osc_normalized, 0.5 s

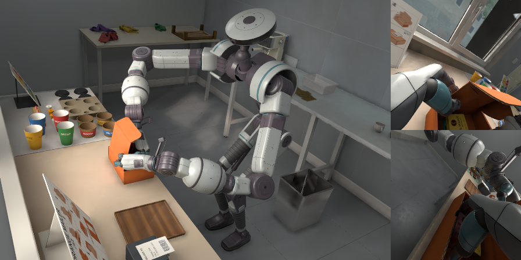R 700 -9 771, 24 2 -97, 0 100 2, 115, tips 22 -9 152, 30 124 155, 5 128 155. L 795 66 881, -4 -91 -42, -100 4 0, 4, tips 20 -43 153, 30 -65 155, 6 -71 152. Base. Camera 1297 1310 1784, -50 -72 -48, -85 52 11

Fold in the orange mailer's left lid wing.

[0.007, -0.018, 0.191, -0.005, -0.148, -0.033, -0.80, -0.018, -0.016, 0.001, 0.000, 0.000, 0.000, 0.000, 0.000, 0.000, -0.031, 0.146, 0.003, 0.000, 0.000, 0.000, 0.71, 0.009, 0.056, -0.002, 0.002, -0.082, 0.001, 0.002, -0.062, 0.002, 0.000, 0.000, 0.000]
